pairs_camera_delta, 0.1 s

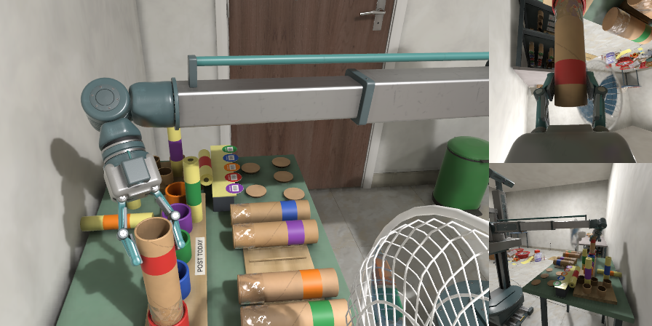R -126 123 565, 36 92 -16, 86 -26 43, 51. Base. Camera 599, 0 -86 -51

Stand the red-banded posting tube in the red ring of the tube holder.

position x=+0 y=+26 z=+16 grip=-3 | base forward=+0 left=+0 turn_left=+0.0
